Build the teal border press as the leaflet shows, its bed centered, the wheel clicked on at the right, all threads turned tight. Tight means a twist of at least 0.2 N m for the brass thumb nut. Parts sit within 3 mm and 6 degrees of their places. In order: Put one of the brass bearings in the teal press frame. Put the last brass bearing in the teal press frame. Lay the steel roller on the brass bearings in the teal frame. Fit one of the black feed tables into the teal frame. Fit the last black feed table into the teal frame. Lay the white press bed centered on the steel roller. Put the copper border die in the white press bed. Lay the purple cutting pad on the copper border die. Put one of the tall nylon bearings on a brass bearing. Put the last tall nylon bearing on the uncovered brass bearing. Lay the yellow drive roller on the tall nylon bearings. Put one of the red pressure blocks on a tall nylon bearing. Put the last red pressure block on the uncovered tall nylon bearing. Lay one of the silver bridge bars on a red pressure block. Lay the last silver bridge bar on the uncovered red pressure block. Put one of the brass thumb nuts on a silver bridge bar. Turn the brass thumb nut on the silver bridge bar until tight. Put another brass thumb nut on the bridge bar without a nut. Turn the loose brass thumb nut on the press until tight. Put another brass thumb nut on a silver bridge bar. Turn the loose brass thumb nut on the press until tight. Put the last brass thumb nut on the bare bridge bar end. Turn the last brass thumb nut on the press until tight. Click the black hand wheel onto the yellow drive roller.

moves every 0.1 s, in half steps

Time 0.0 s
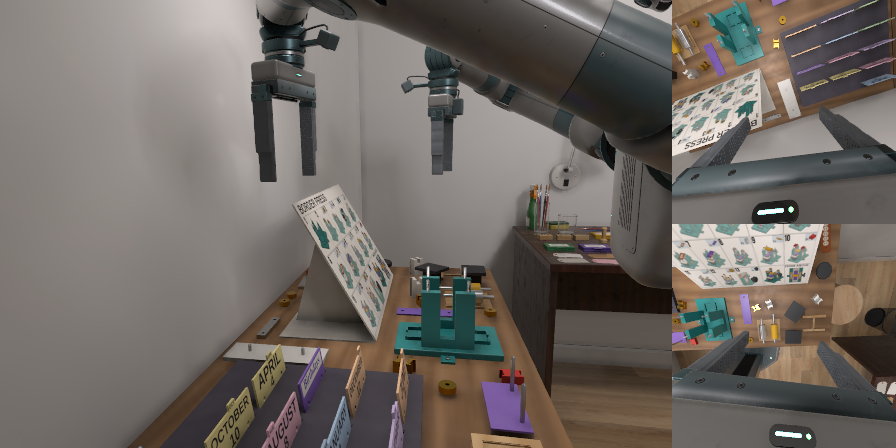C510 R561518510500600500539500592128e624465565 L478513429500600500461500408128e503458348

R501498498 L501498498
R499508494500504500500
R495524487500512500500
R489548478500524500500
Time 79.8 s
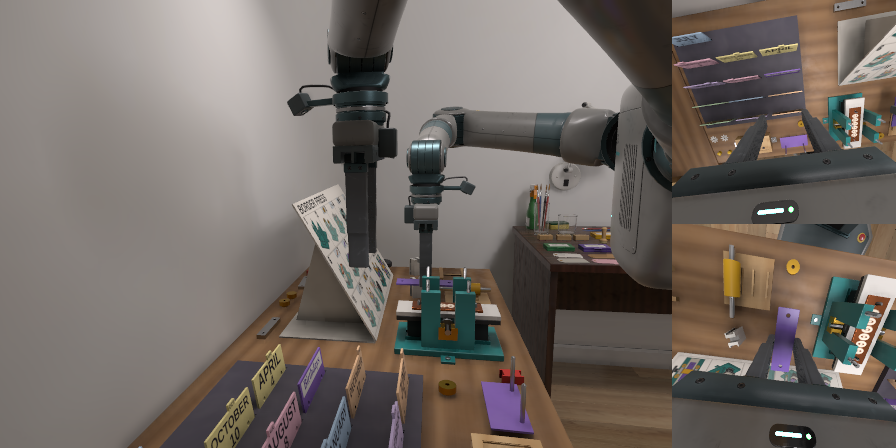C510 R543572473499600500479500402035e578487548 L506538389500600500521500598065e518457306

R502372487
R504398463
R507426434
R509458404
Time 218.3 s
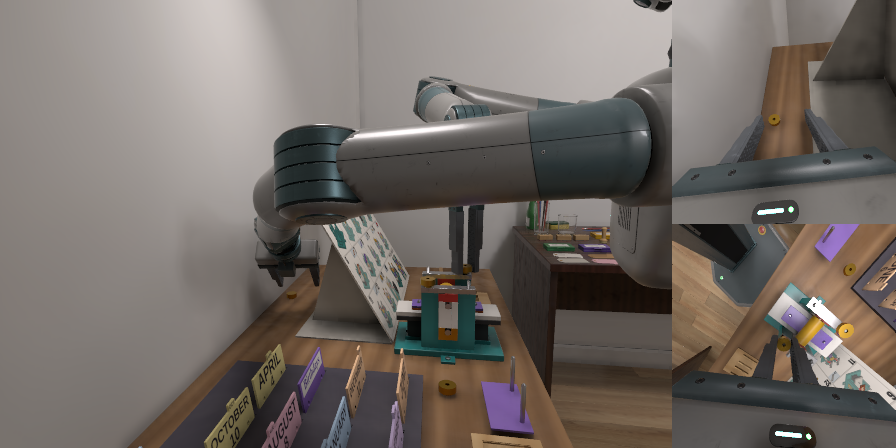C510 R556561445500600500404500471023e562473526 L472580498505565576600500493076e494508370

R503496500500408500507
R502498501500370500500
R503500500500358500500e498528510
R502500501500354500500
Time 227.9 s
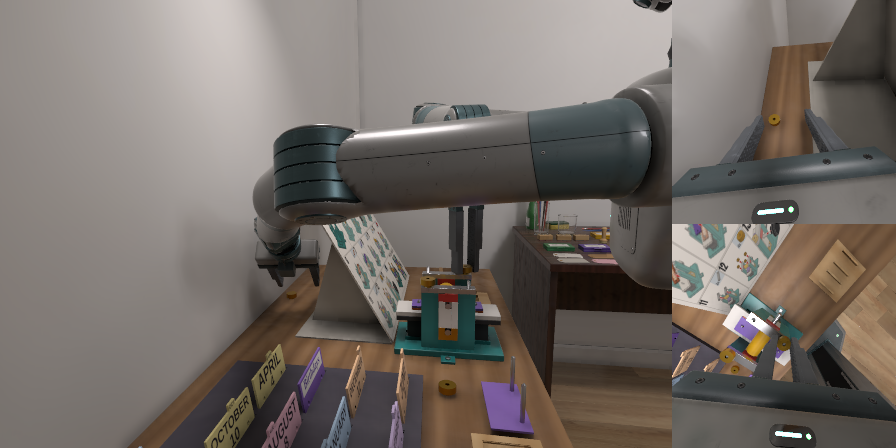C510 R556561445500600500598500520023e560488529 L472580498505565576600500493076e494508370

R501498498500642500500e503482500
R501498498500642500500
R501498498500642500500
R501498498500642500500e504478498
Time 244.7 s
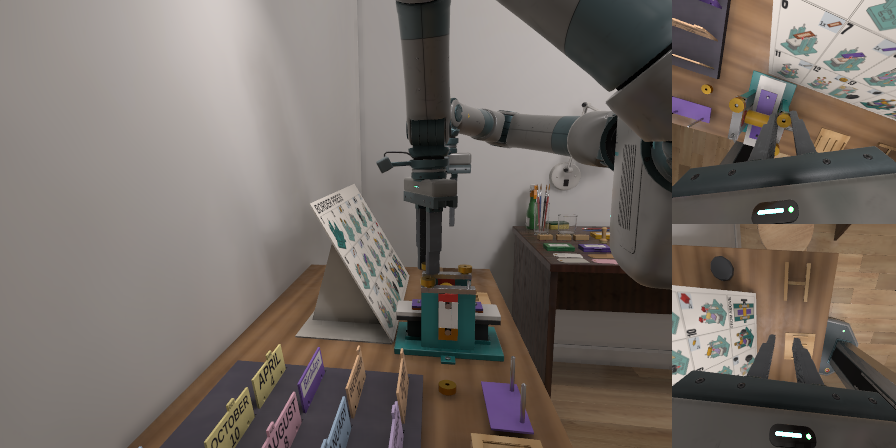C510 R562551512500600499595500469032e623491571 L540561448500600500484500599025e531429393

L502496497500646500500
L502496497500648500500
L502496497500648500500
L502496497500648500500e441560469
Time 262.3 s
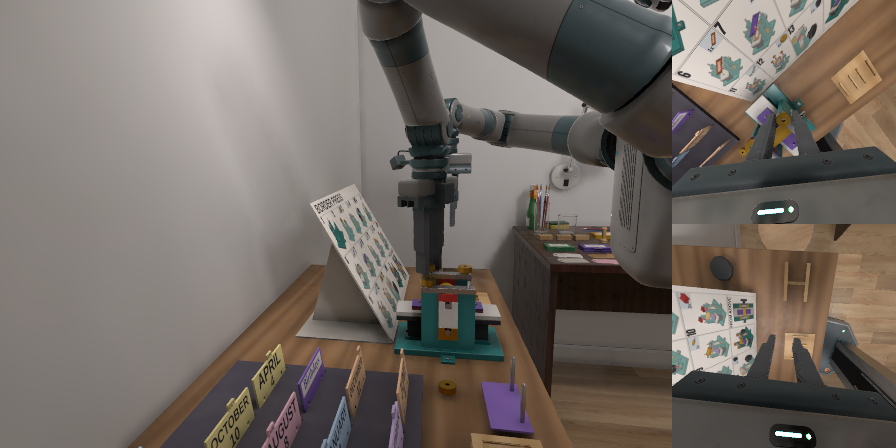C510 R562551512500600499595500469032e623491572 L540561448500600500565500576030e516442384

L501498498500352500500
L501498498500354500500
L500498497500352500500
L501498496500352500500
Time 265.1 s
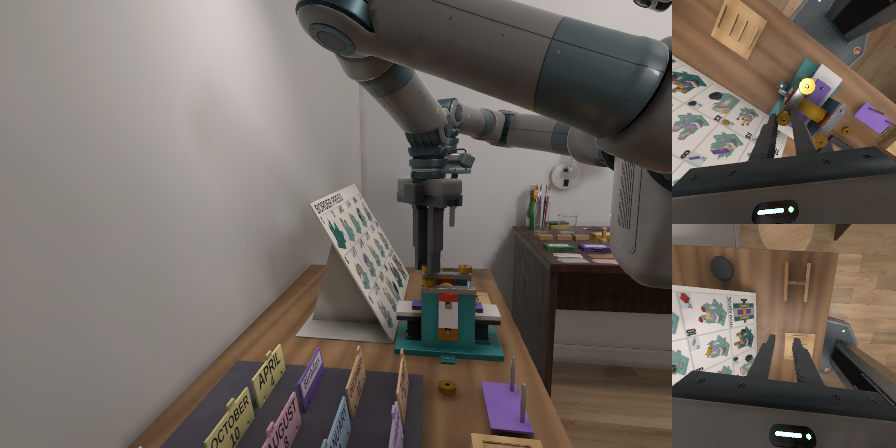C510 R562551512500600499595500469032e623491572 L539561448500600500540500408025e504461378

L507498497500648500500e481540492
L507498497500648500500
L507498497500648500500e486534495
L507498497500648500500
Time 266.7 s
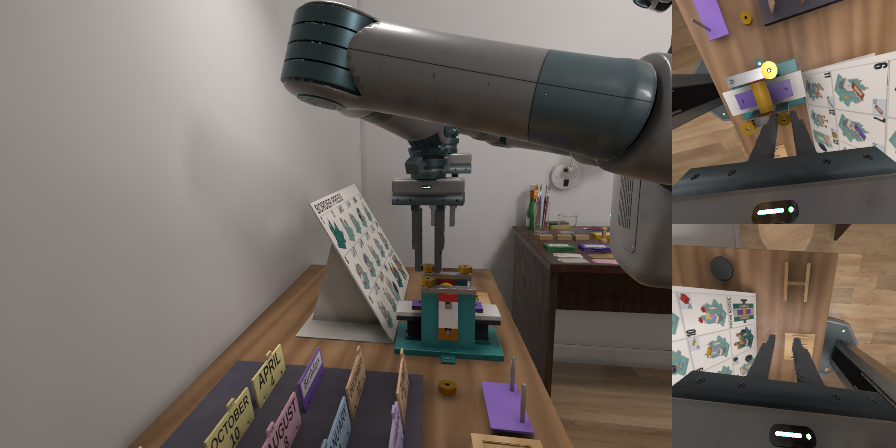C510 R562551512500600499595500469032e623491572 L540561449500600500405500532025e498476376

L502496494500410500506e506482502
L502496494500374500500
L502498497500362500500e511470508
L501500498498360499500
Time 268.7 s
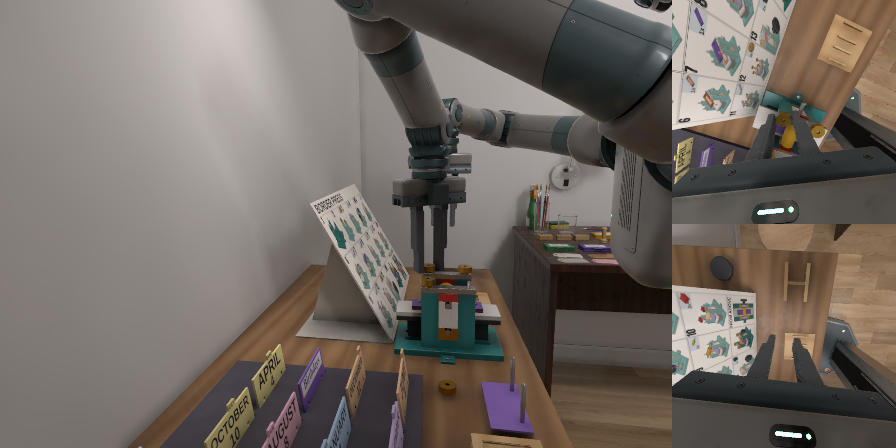C510 R562551512500600499595500469032e623491572 L540561448500600500592500539031e511449381

L501498498500374500500e531460519
L501498498500446500500
L500498497500532500469
L501498498500598500500
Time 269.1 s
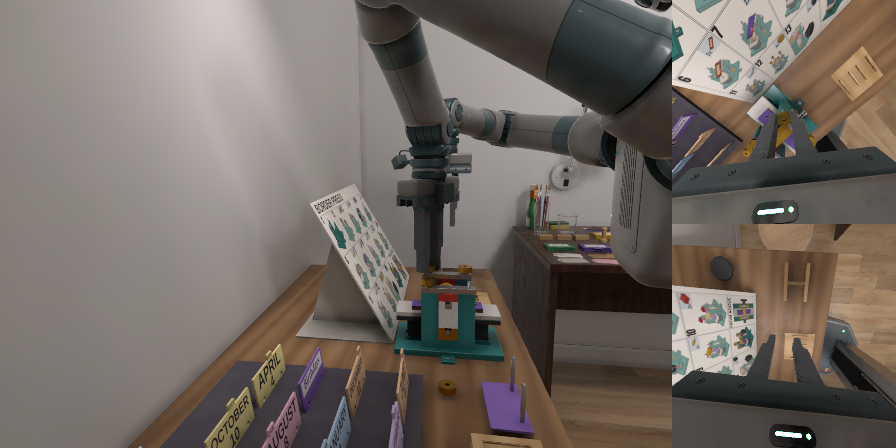C510 R562551512500600499595500469032e623491572 L540561448500600499576501565024e514445383

L501498498503628500500e468546483
L501498498502636501500
L503498500502640501500
L503498500500640500500
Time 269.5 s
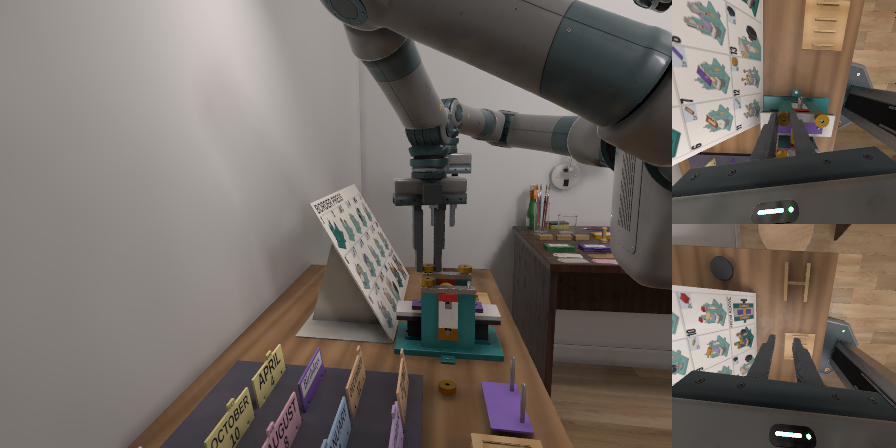C510 R562551512500600499595500469032e623491572 L540561448500600500599500488023e509452380

L504498498500640500500e472546488
L504498498500640500500
L504498498500640500500e478540490
L504498498500640500500
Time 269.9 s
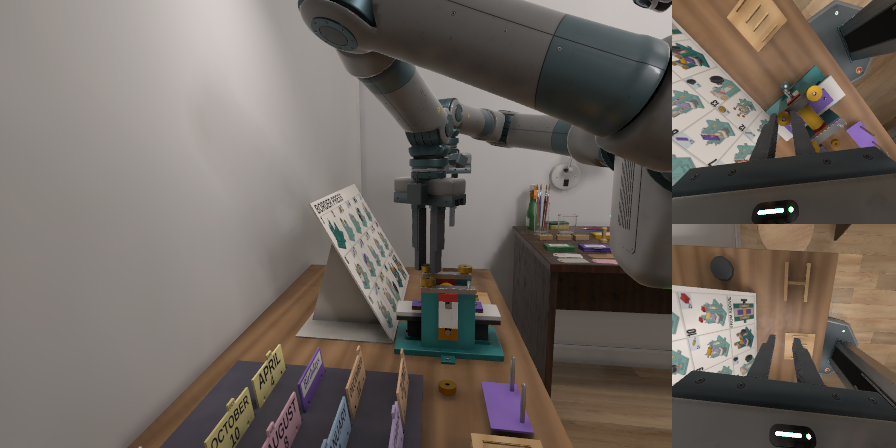C510 R562551512500600499595500469032e623491572 L539561448500600500561500421023e505459379

L504498498500638500500e481540492
L504498498500638500500
L504498498500640500500e483536493
L504498498500642500500
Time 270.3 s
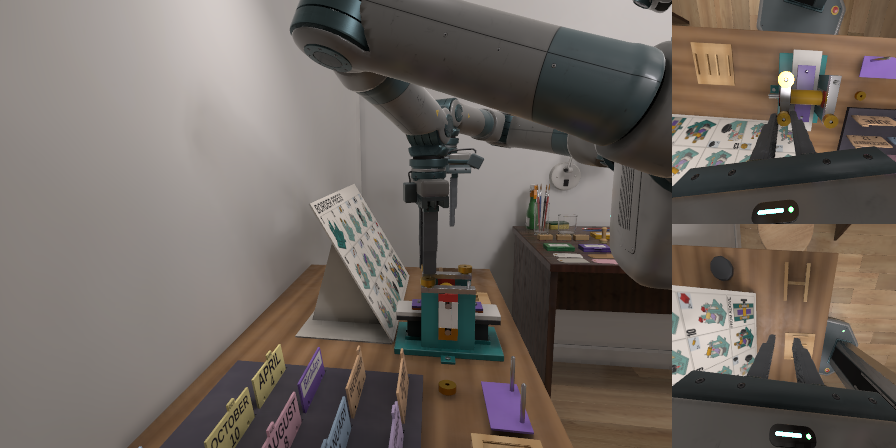C510 R562551512500600499595500469032e623491572 L539561448500600500489500401023e502464377

L505498496500642500500
L505498496500644500500e488534496
L502498497500636500500
L501498498500600500500
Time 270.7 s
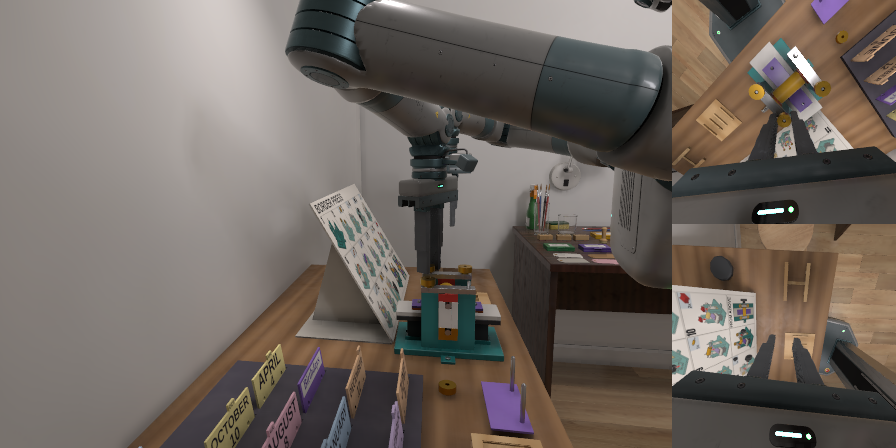C510 R562551512500600499595500469032e623491572 L540561448500600500423500436025e500469377

hold
L501498498500524500500
hold
hold
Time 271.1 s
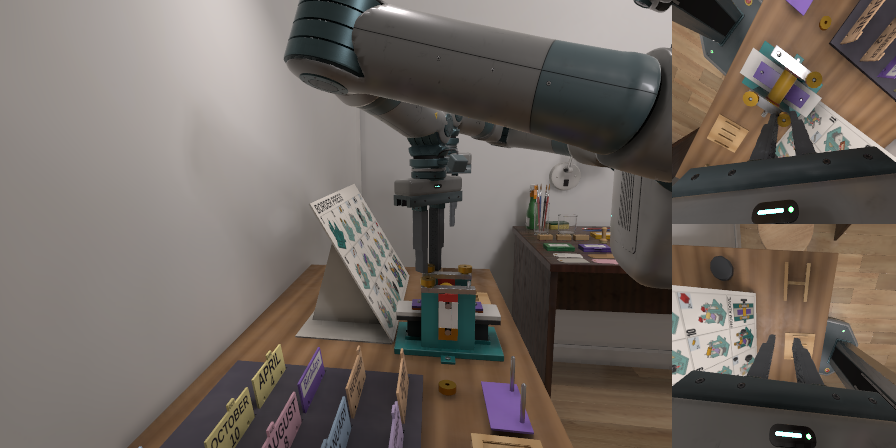C510 R562551512500600499595500469032e623491572 L540561448500600499414500449023e500471377

hold
hold
L501498498500548500500
L501498498500586500500e494518498
L501498498500586500500
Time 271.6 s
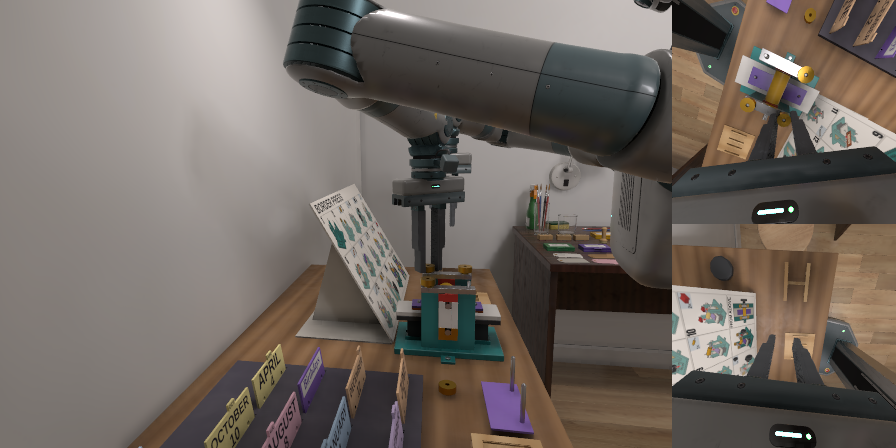C510 R562551512500600499595500469032e623491572 L540561448500600499404500472025e500472377

hold
L502498497502524501500
hold
hold
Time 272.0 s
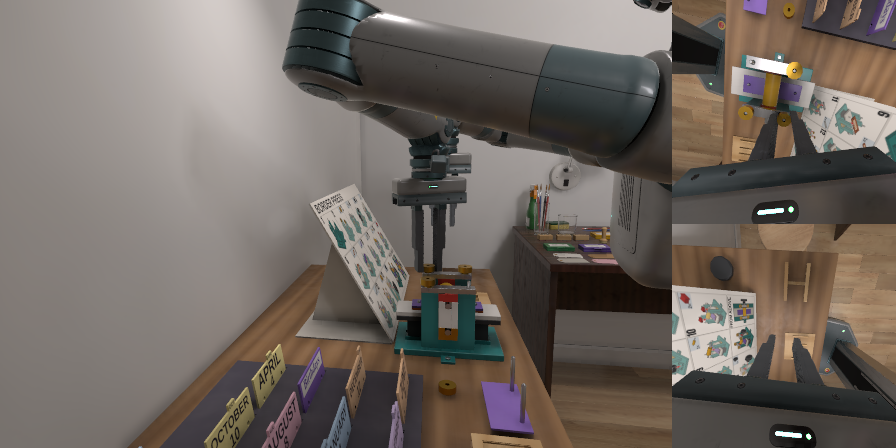C510 R562551512500600499595500469032e623491572 L540561448500600500401500487025e499473376

hold
L502498497500502500510
L502498497500502500508
hold
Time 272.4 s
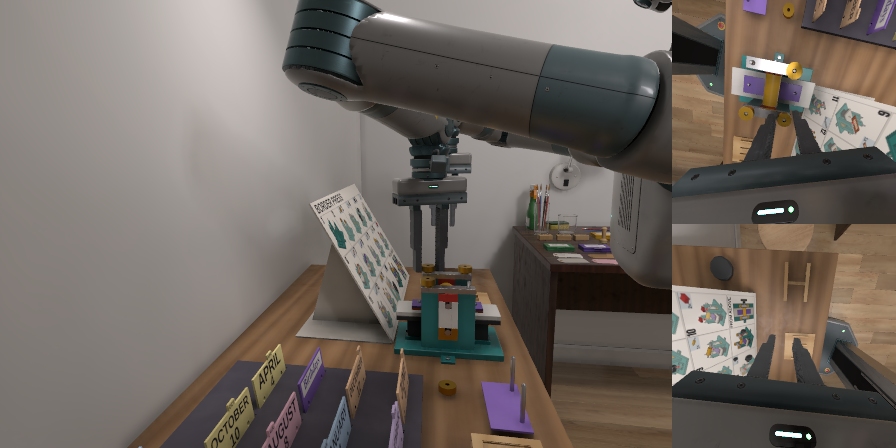C510 R562551512500600499595500469032e623491572 L540561448500600500401500488033e499473376

hold
L500490497
L499472494
R499498487501492498500 L494452481500492500500
R496498468501482498500 L483442459500482500500
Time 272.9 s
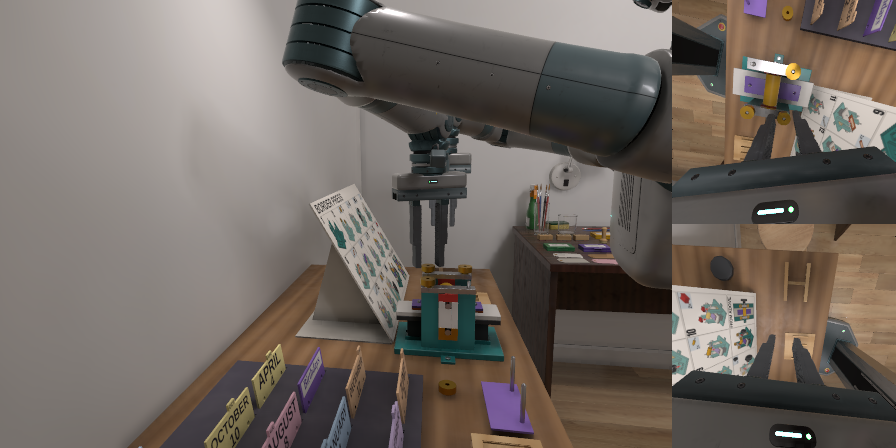C510 R562551512500600499595500470032e622491571 L539557447500600500401500488033e499471375

R488498440500464500500 L469444429500470500500e500466412
R480498410500446500500 L457454401501458498500e500472381
R475498385500432500500 L448464383500450500500e503480360
R472500368500422500500e370486445 L445470376500446500500e508488352
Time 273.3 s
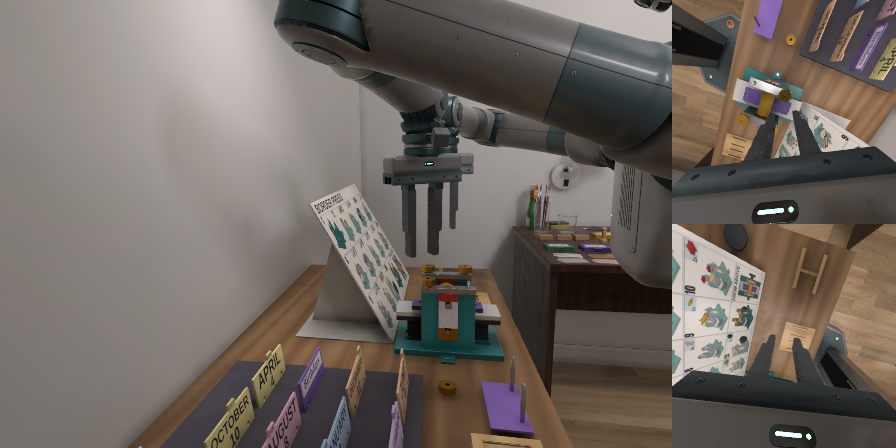C510 R560551503500600500599500490032e610490567 L534550437500600500404500471033e500466357

R471500363500416500503e363488434 L443474375500444500500e515496349
R471500360500414500500e361490422 L443474375498444499500e523498348
R471500360500414500500e364496412 L445474373498444499500e531506351
R471500360499414502500e368500403 L443472375498444499500e539510354
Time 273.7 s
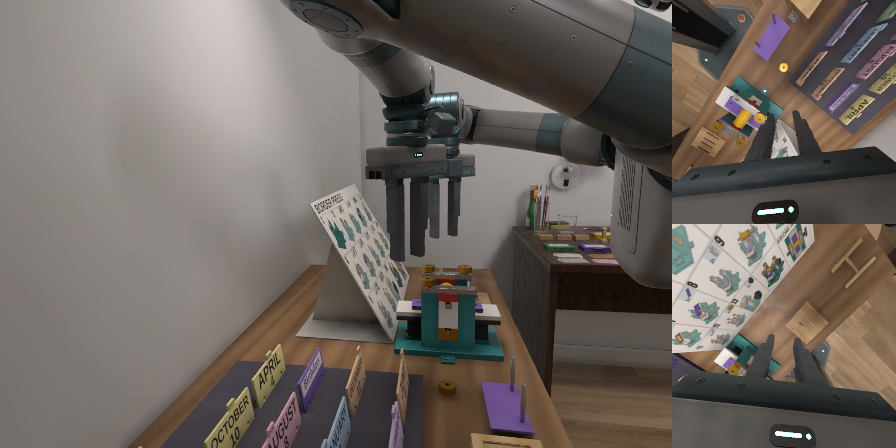C510 R554551478500600500591499542035e587487555 L524545414500600500420500440033e503465332

R471500360499414502500e375502396 L445474373500444500500e545518358
R472500358497414500500e382504390 L443472375499444502500e551520365
R471500360498414499500 L445474376499444502500e555524373
R471500360500412500500 L445472376497446500500e558526382
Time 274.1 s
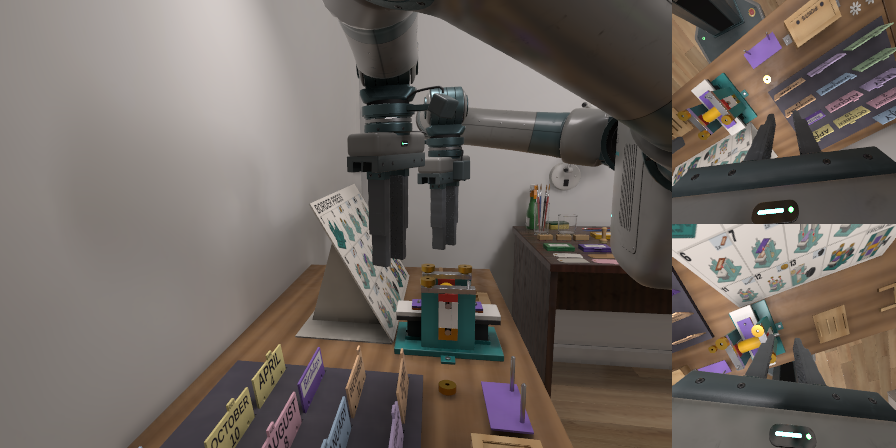C510 R549551455501600500560500580035e567487537 L514541393500600501443501418033e511468308

R471500363500412500500 L447474380498446499500e560532390
R473500361499414502500 L452476388498450499500e557532405
R473500361497414500500 L459478405499456502500
R473500361497414500500 L467482428499466502500
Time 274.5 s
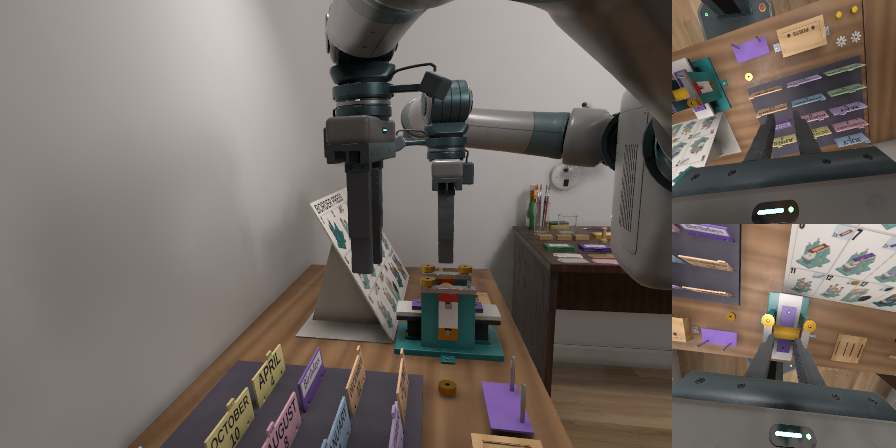C510 R545552435501600501521499598035e552488516 L506538376501600501466501406033e521474291

R471502363497414500500 L479486453499478502500
R472504366499416502500 L488492475
R473514374499420502500 L497496490
R477530386499428502500
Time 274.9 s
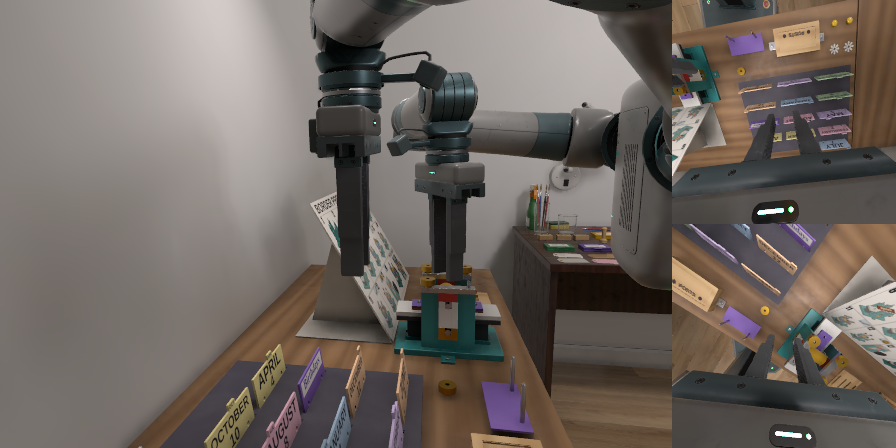C510 R539553410501600501468500595035e544491494 L502536368500600501478501402033e524476287

R481550409499440502500
R487568432499456502500
R491578457499472502500
R497582476499484502500
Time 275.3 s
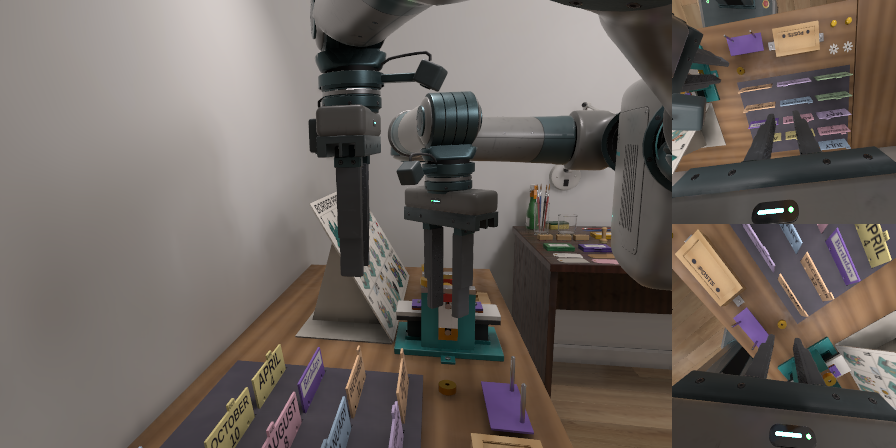C510 R536562397501600501442500582035e541498481 L502536368500600500479500402033e524476287

R501580488
R502580497
R503574500
R502566501
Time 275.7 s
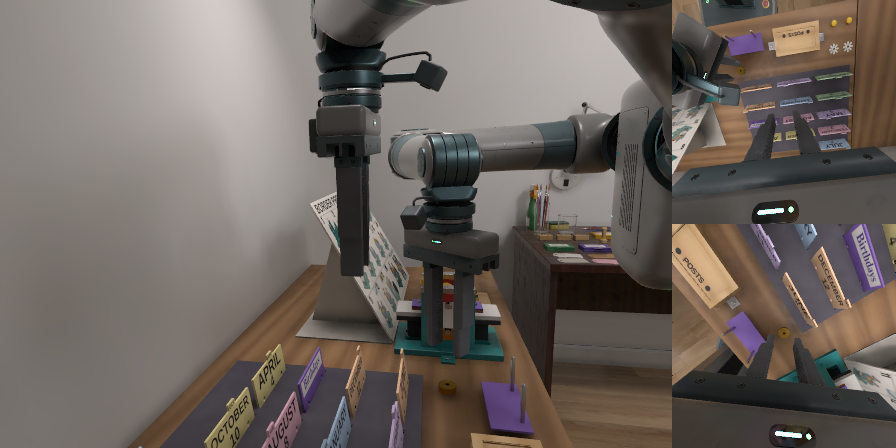C510 R536574395501600501440500580035e540506479 L502536368500600500478500402033e524476287

R502548501
hold
hold
hold
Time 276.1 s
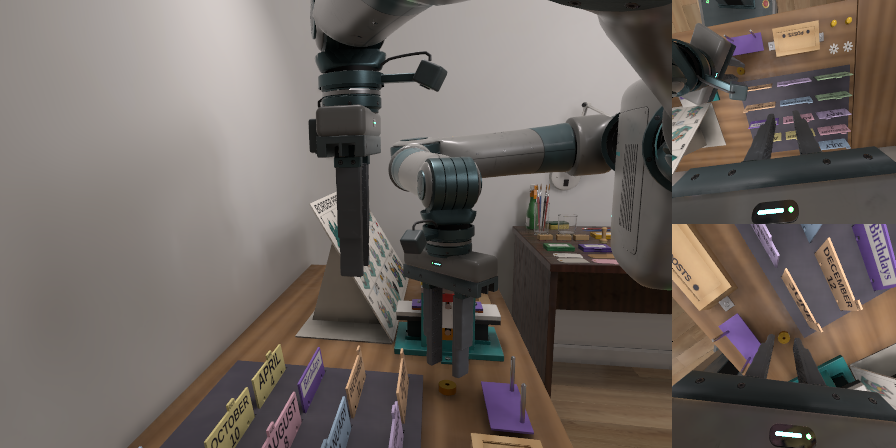C510 R536582395500600501440500580035e541510479 L502536368500600500478500402033e524476287

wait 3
R503498502 L503498502
L504496505
R504498505
hold
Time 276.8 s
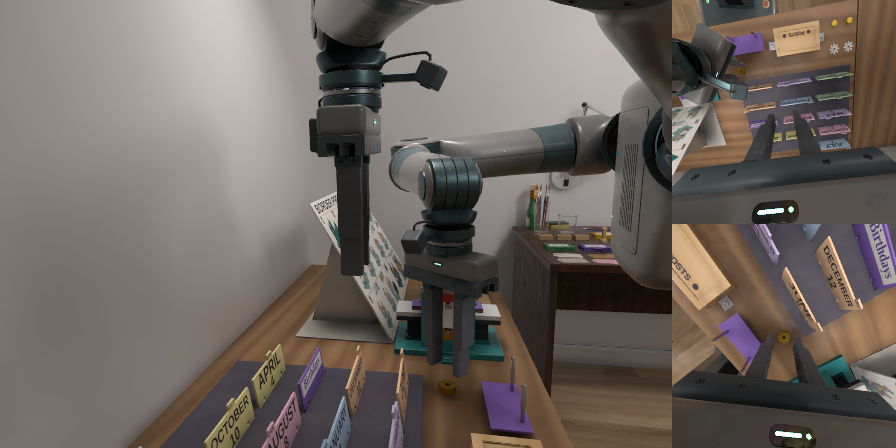C510 R536582395500600500440500580035e541510480 L502536369500600500478500402033e524475287

L503498502
R502498501
hold
R503500500
R503510500
R503522500
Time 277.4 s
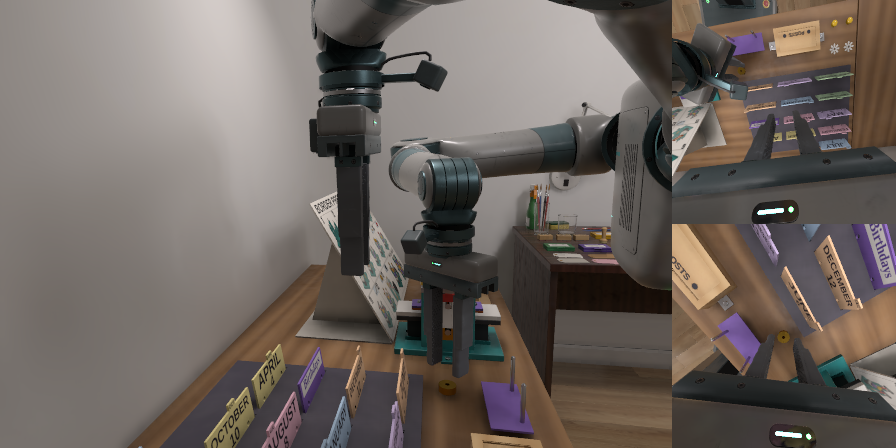C510 R536582396500600501440500580035e541510480 L503536369500600500478500402033e524475287

R503534500
R503540500499500502500
R503538500
R502534501
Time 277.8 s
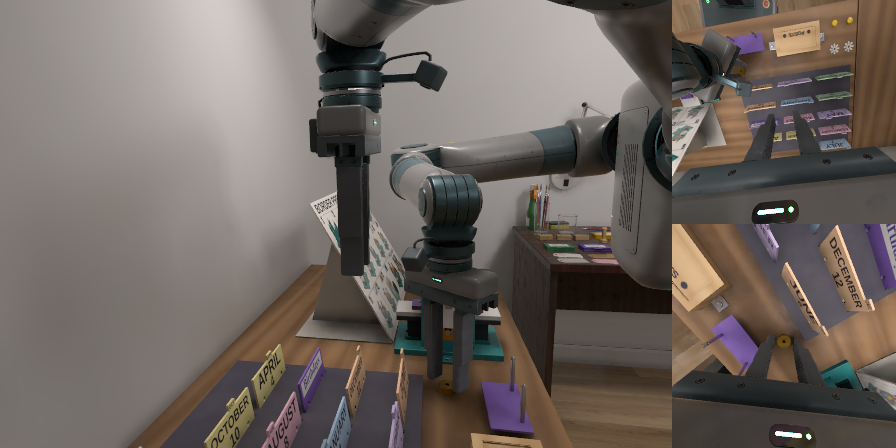C510 R536589395500600500440500580035e541514480 L502536369500600500478500402033e524475287

R502520501
hold
hold
hold
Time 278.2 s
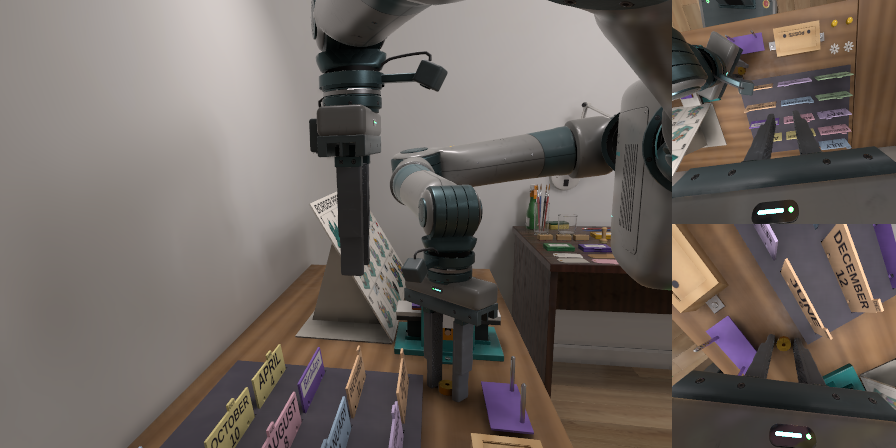C510 R536591395500600500440500580035e541515480 L503536369500600500478500402033e524475287

R503500502500500500465
hold
hold
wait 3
R503480500
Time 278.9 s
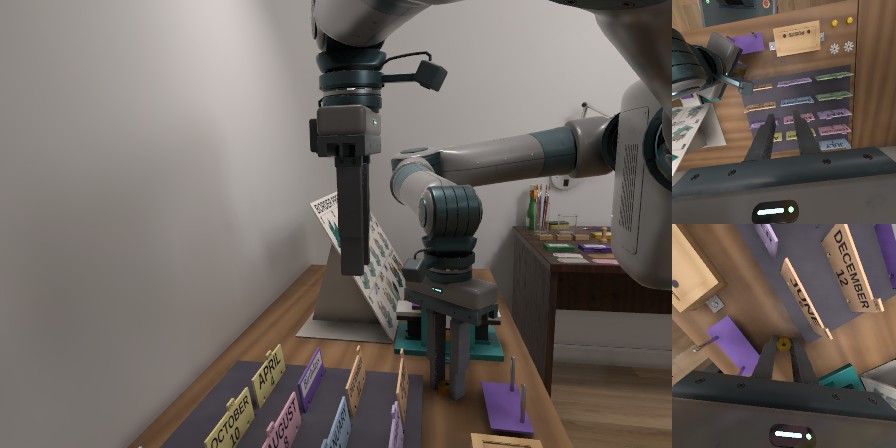C510 R536591395500600500440500580024e541516480 L503536369500600500478500402033e524475287

R502458501
R503426502500498500500
R508402510500494500500
R516386523500482500500
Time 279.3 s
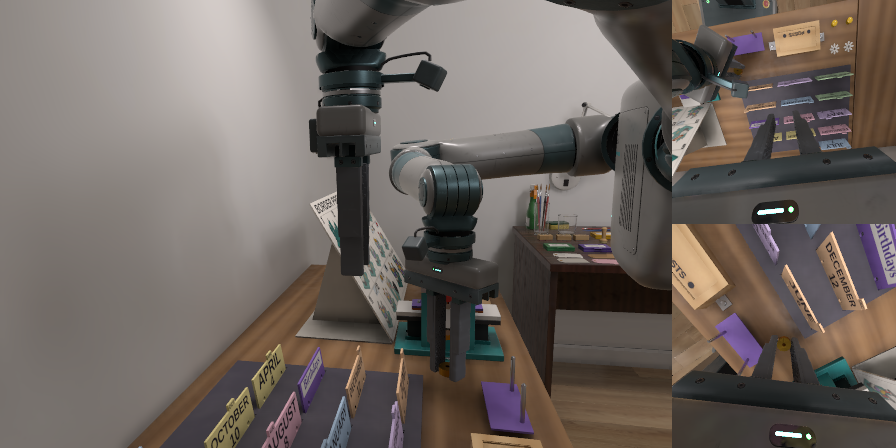C510 R536584396500600500439500579024e541510480 L502536369500600500478500402033e524475287

R525382542500470500500
R539392564500454500500
R549406583500442500500
R557424596501434498500
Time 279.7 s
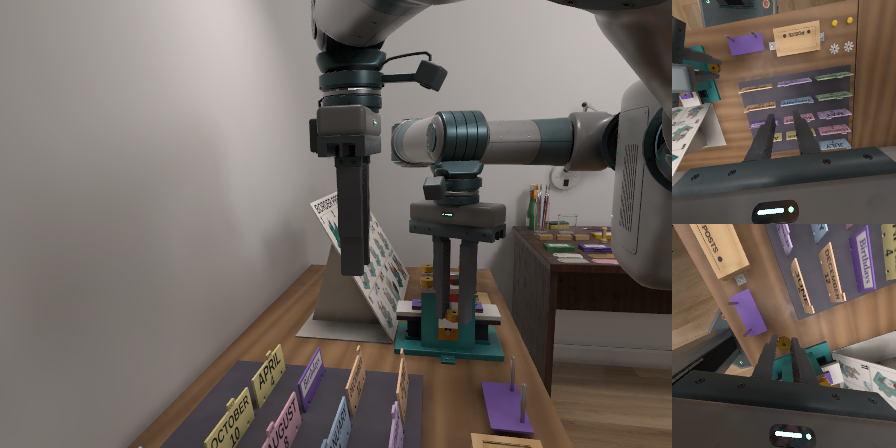C510 R541565404499600500423500564024e542499490 L503536369500600500478500402033e524475287

R560438603501430498500
R556452595501434498500
R547466579501444498500
R534486556501460498500
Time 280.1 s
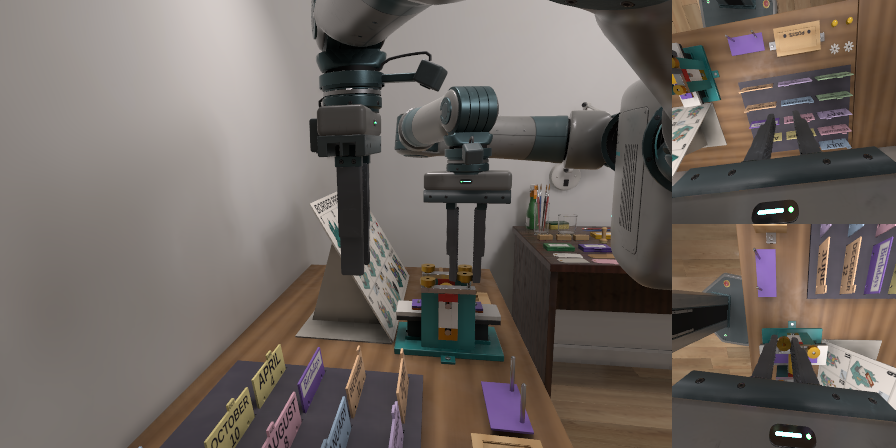C510 R548556418499600499406500535024e547494504 L503536369500600500478500402033e524475287

R522504535501474498500
R512510518
R507508507
hold
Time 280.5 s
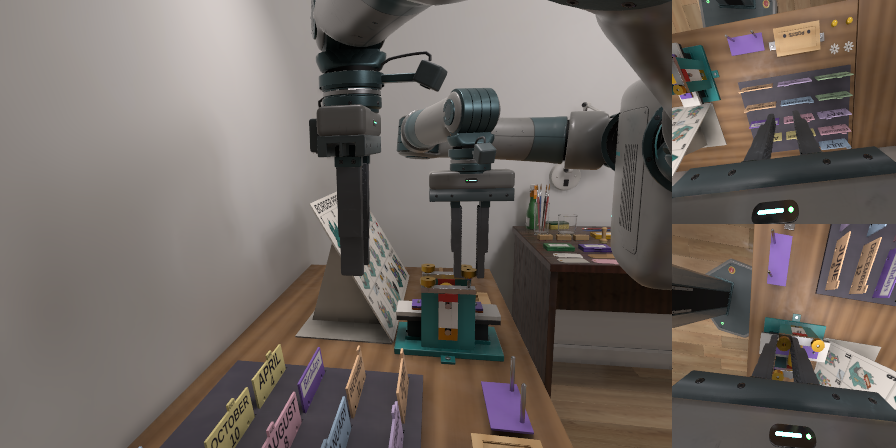C510 R552556424500600500402500521024e548496508 L502536369500600500478500402033e524476287

hold
hold
R503502502
R502508501
R502510501
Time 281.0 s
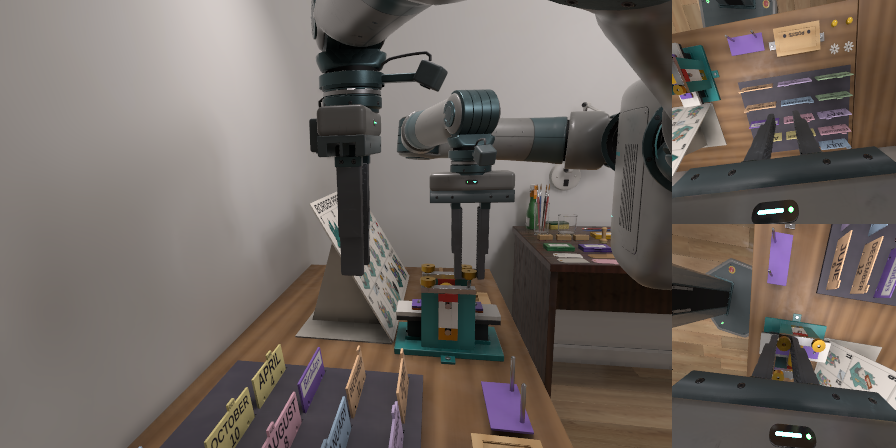C510 R552557424500600500402500521024e548496509 L503536369500600500478500402033e524476287

R503512500
R503512500
R504514501499508502500
R503510502500546500500
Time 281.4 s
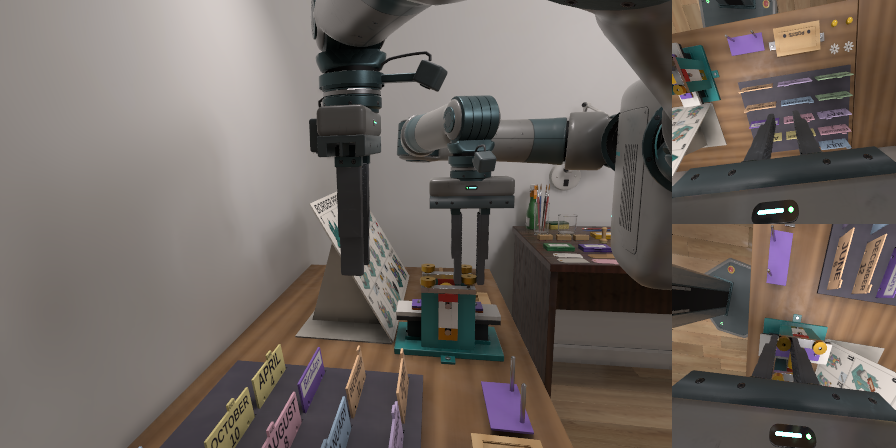C510 R552559424500600500402500521024e548498508 L503536369500600500478500402033e524476287

R502504501500588500500
R502502501500622500500
R502502501500638500500e502484501
R502502501500644500500
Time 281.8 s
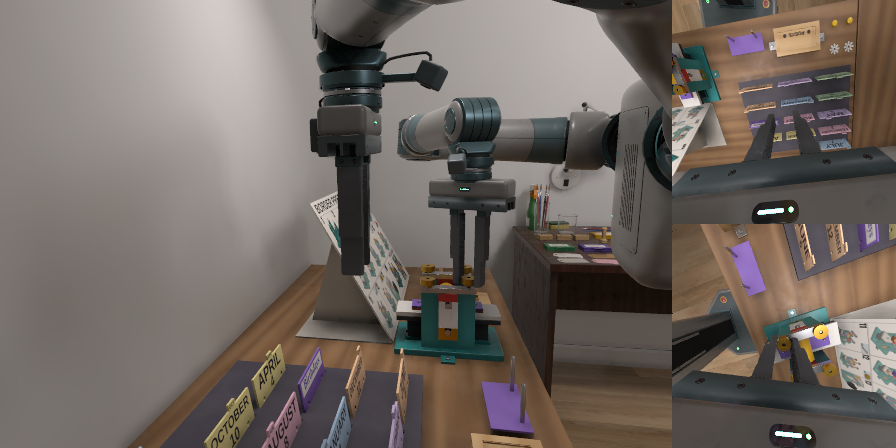C510 R552560424500600500423500563024e548497509 L503536369500600500478500402033e524475287

R503502500500646500500
R503502500500646500500
R503502500500646500500
R503502500500646500500
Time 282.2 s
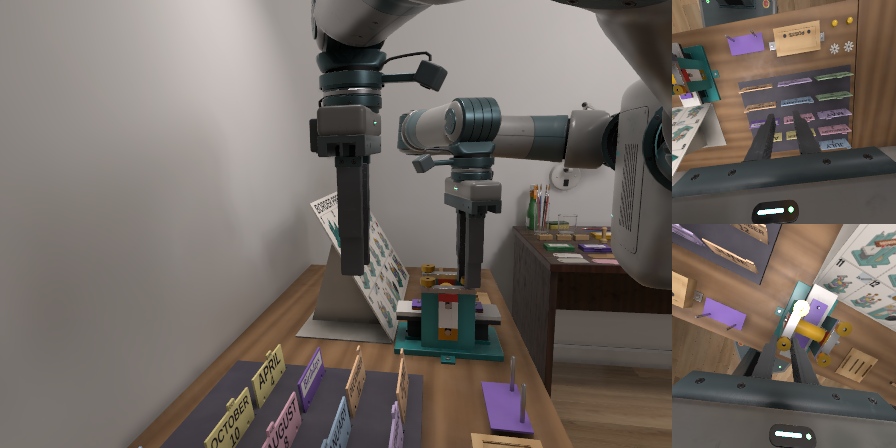C510 R552560424500600500493500600024e548494509 L503536369500600500478500402033e524475287

R503502500500646500500e502482501
R503502500500646500500
R503502500500646500500
R503502500500646500500
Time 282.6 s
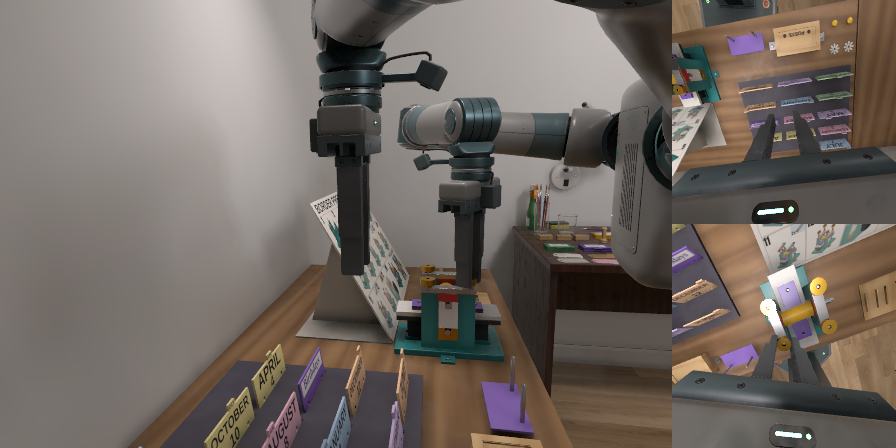C510 R552560424500600500568500574024e549490509 L503536369500600500478500402033e524475287

R503502500500646500500
R503502500500646500500e503480500
R503502500500646500500
R503502500500646500500
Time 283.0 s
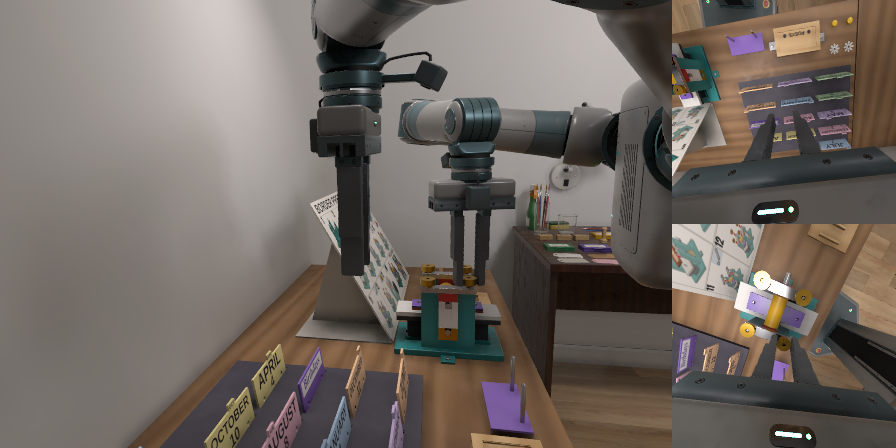C510 R552560424500600500600500491024e549487508 L503536369500600500478500402033e524476287

R501502498500646500500
R501502498500646500500
R501502498500648500500
R501502498499648502500e504476498
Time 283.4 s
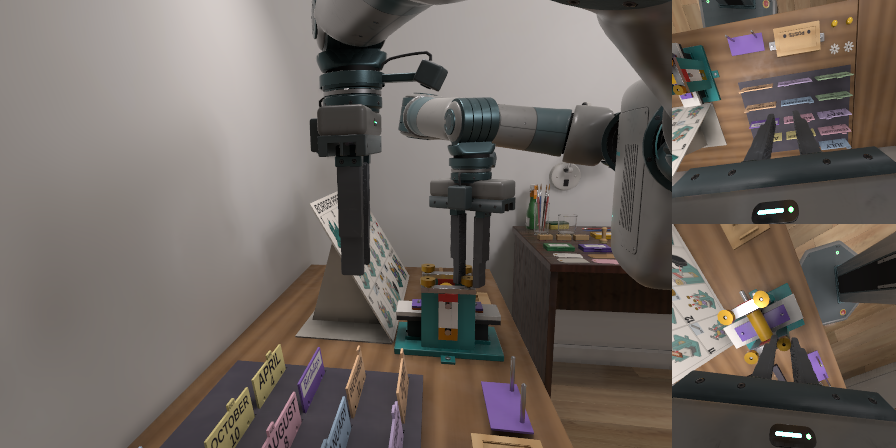C510 R552560424500600500562500421024e550484508 L503536369500600500478500402033e524476287

R501502498499646502500
R501500498499646502500
R501500498500646500500
R501500498500646500500e505472496
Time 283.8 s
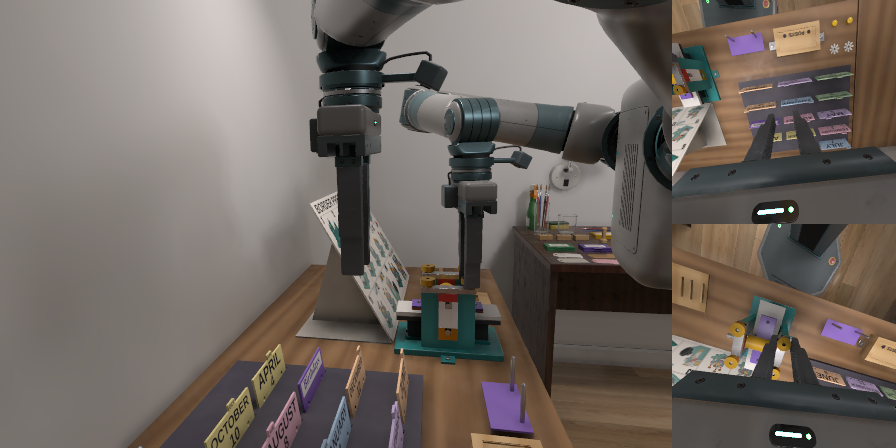C510 R552560424501600500485500401024e550480508 L503536369500600500478500402033e524476287

R500500500500646500500
R500500500500646500500
R500500500500638500500
R502500501500602500500
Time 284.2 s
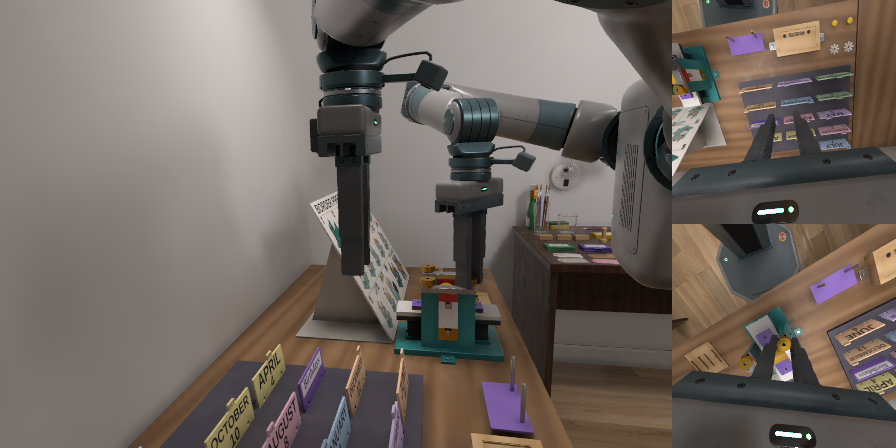C510 R552560424500600500418500443024e551475507 L503536369500600500478500402033e524476287

hold
hold
hold
hold
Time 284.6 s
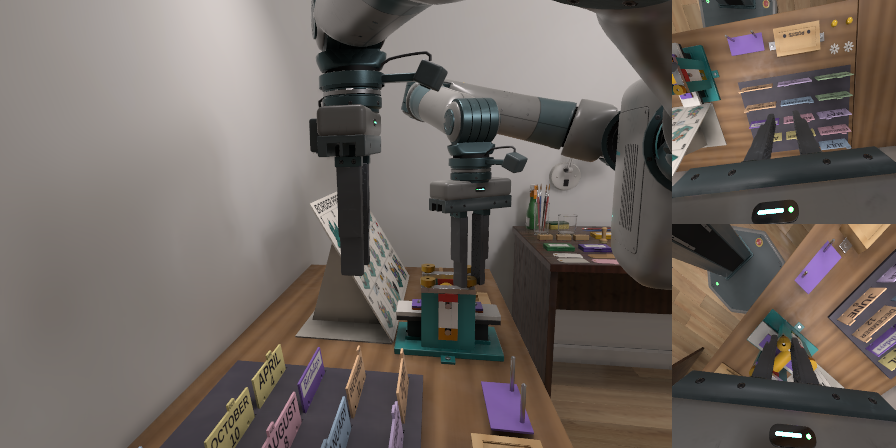C510 R552560424500600499407500464024e552473507 L503536369500600500478500402033e524475287

hold
R502500501502454501510
R502500501502408501506
R503500500500372500500
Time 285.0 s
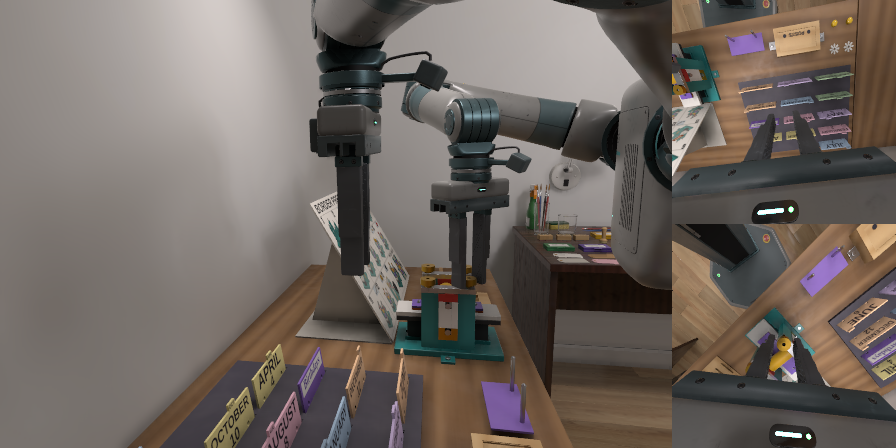C510 R552560424500600500411500454034e551475507 L503536369500600500478500402033e524475287

R503500500500358500500e494528505
R503500500500354500500
R503498502500352500500
R503498502500352500500
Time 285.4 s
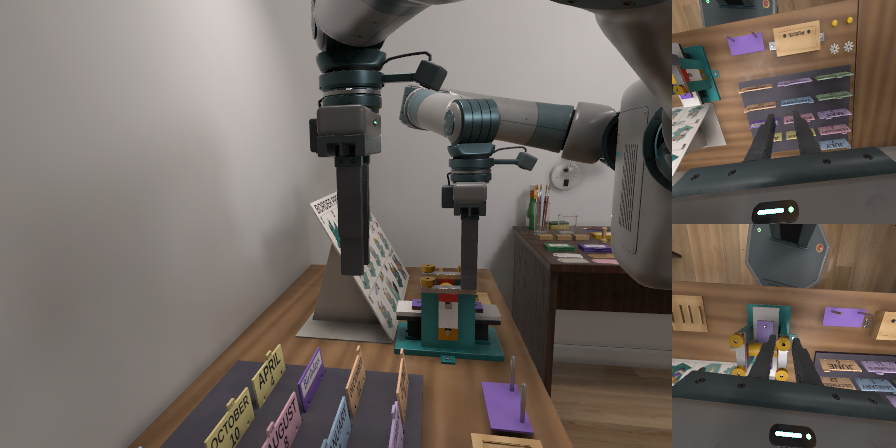C510 R552560424500600500480500402030e550479507 L503536369500600500478500402033e524475287

R503498502500352500500
R502500501500352500500
R502498501500354500500e497522505
R503500500500354500500
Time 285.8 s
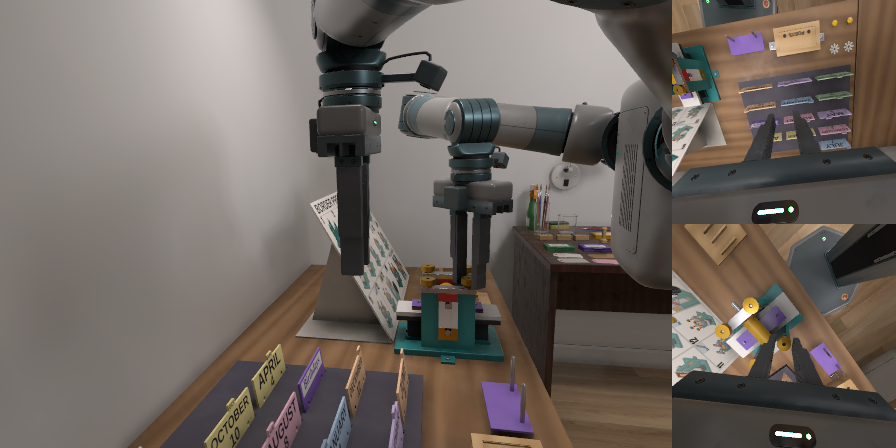C510 R552560424500600501550500414030e549484508 L503536369500600500478500402033e524475287

R503498500498352499500
R503498500498352499500
R502498501500352500500
R503500502500352500500e498520503
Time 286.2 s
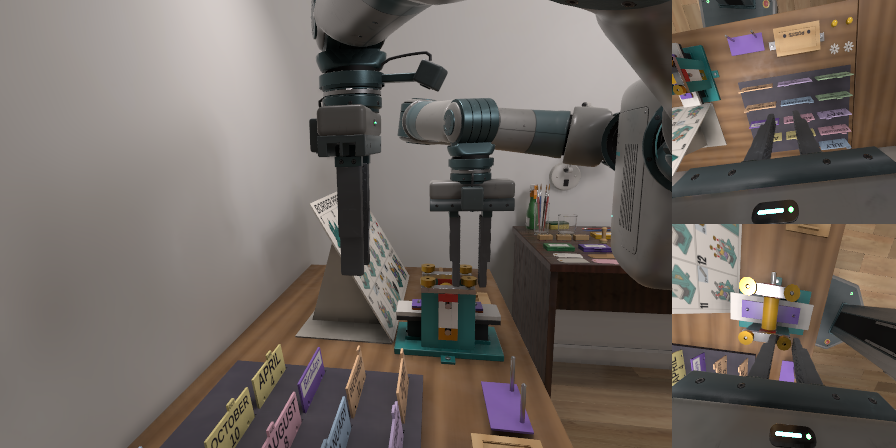C510 R552560424501600500598499479030e549488508 L503536369500600500478500402033e524475287

R503498502500352500500
R504498501500352500500
R502498501500352500500
R502500501500352500500
